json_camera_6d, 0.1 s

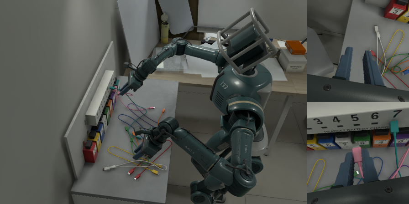R -162 -54 1507, -68 57 46, -4 -65 76, 15. L -66 208 1157, -58 57 59, 13 -65 75, 20. Base. Camera 1175, 2 -76 -65
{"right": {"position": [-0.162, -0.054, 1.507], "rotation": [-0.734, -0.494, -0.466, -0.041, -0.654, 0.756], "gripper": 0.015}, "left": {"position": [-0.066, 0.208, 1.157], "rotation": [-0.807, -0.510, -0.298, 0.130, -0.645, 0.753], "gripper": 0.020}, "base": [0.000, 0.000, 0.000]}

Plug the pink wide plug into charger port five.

{"right": {"position": [-0.185, -0.041, 1.514], "rotation": [-0.725, -0.566, -0.392, 0.099, -0.650, 0.754], "gripper": 0.000}, "left": {"position": [-0.066, 0.208, 1.157], "rotation": [-0.807, -0.510, -0.298, 0.130, -0.646, 0.752], "gripper": 0.020}, "base": [0.000, 0.000, 0.000]}
